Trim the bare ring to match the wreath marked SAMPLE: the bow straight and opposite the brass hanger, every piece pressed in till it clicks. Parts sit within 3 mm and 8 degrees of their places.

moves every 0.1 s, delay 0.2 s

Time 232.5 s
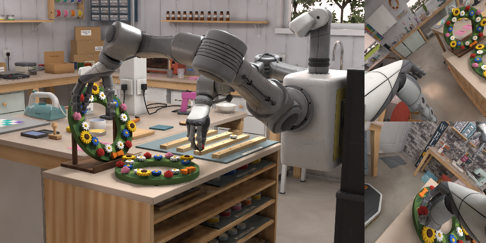C510 R518611745501600500454501411020t516532634i526569636m505568635r489547560e590549828 L440563649500600500583500444104t509510633i525388635m506387635r489387631e521519570

R498504494t501533487
Rt501533487
R501500500499500501500t501533487
Rt501533487
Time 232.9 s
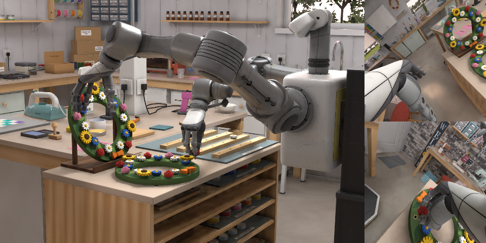C510 R513615737501600500454501411020t516532634i526569636m505568635r489547560e582551824 L440563649500600500583500444104t509510633i525388635m506387635r489387631e521519570

R501499501t501533487
Rt501533487
Rt500533487
Rt500533487
Rt500533487
Rt500533487
Rt500533487
Rt500533487
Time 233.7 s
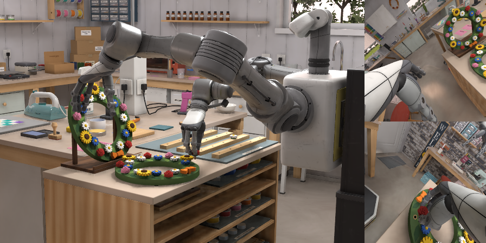C510 R513615737500600500454500411020t516532634i526569636m505568635r489547560e583551824 L440563649500600500583500444104t509510633i525388635m506387635r489387631e521519569

Rt500533487
Rt500533487
R502499501t500533487
Rt500533487
Rt500533487
Rt499533487
Rt499533487
Rt499533487
Rt499533487
Rt499533487
Rt499533487m501484493
Rt499533487
R501503500t499533487
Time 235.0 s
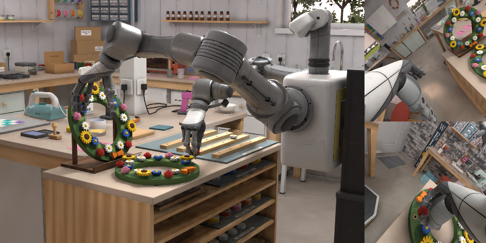C510 R513614737500600500454500411020t516532634i526569635m506568635r489547560e583551824 L440563649500600500583500444104t509510633i525388635m506387635r489387631e521519570

R501511499t499533487
R501516499t499533486m498484493
R501515500t499533486
R501513500t499533487
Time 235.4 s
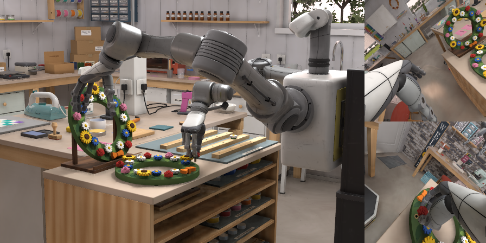C510 R513618737500600500454500411020t515532634i526569635m508568635r489547560e583553824 L440563649500600500583500444104t509510633i525388635m506387635r489387631e521519570

R501511500t499533487
R501510500t499533487
R502512501t499533487
R502512501t499533487
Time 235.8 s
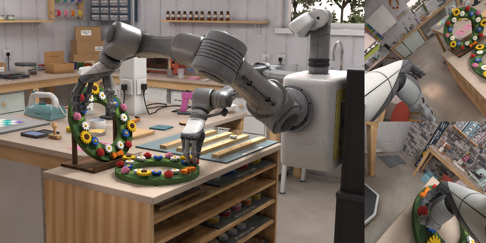C510 R513623737500600500454500411020t516532634i526569635m506568635r489547560e582557824 L440563649500600500583500444104t509510633i525388635m506387635r489387631e521519570

R502511500t499533487
R502513500t499533486
Rt504534486i497483494m500484493
Rt504535486
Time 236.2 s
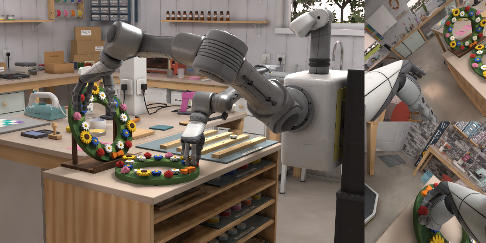C510 R513626737499600499454499411020t515531634i526568635m506567635r489547560e582560824 L441563649500600500583500444104t509510633i525388635m506387635r489387631e521519570

Rt504535486
Rt504535486
R503509501t502520494i498491497m499491497
R503504501t500502500i500499500m500499500
R503500501t500499500i500501500m501500500
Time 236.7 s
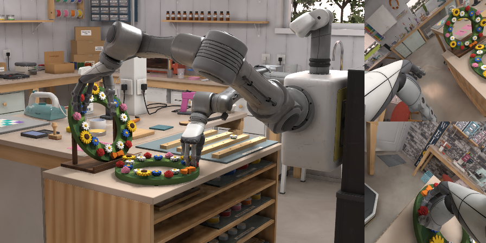C510 R513626737499600500454499411020t515531634i526568635m507567634r489547560e582560824 L440563649500600500583500444104t509510633i525388635m506387635r489387631e521520570

R503499501m501500500
R503497501t500500499m500500499
R503494500t500499500i500501500m500500499
R502488500t499496500i500503500m500503500
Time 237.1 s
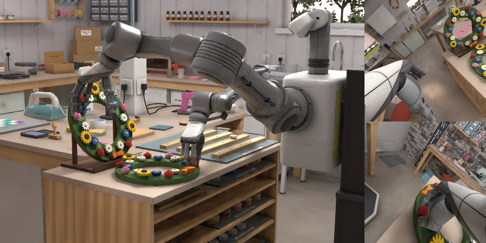C510 R513626737500600500454500411024t515529634i527570635m508569635r489547560e582560824 L440563649500600500583500444104t509510633i525388635m506387635r489387631e521520569

R501480500i500503500m500502500e499485499
R503478503500501500500i500503500m500504500r500499501e503482501
R505479510500504500500t499497500i499505500m500505500r500498505 Le497502500
R509482520500506500500m499505500r500497507
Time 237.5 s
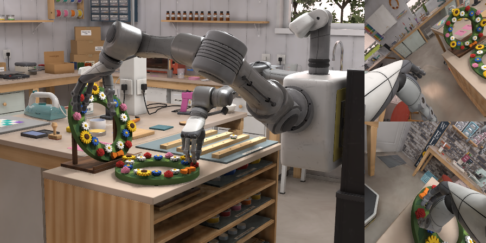C510 R513620737500600500454500411031t515526634i527573635m507573635r489547560e582556824 L440563649500600500583500444104t509510633i525388635m506387635r489387631e521520569

R514486533500508500500r500498507
R518492542500510500500r500499506
R519496546500511500500
R519499547500512499500
